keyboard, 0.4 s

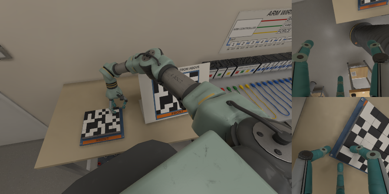R -174 622 431, 6 96 -28, -98 1 -20, 56, tips 0 -36 147, 31 18 147, -31 18 147. L -497 261 7, 0 100 0, 86 0 52, 142, tips 0 82 147, 71 -41 147, -71 -41 147. Base. Head -31 50. Camera 668, 0 77 64, 100 0 0

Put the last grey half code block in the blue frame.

R> r4 z4 index -1 -1 0
